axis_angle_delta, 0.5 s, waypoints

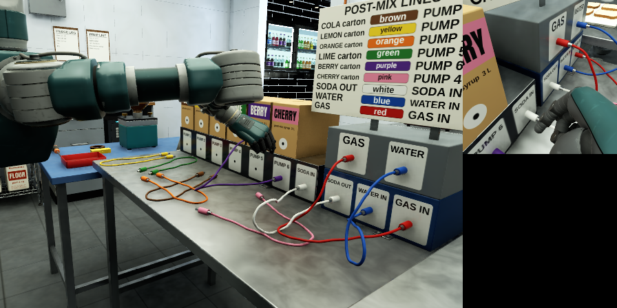R 665 -170 980, 60 7 -80, 11 -99 0, 18, tips 14 24 124, 16 70 126, 6 44 74, -10 41 65, -22 39 59. Base. Camera -117 -799 1195, 69 68 -23, 71 -71 3

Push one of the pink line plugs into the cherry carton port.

position: -1.5 -1.3 -2.9; rotation: 0.01 -0.04 1.00 21.1; gripper: 1.7; thumb: 0.1 0.1 0.0; index: 0.0 0.0 -0.1; middle: 0.0 0.0 -0.1; ring: 0.0 0.0 0.1; little: 0.0 0.0 0.1
base: 0.0 0.0 0.0
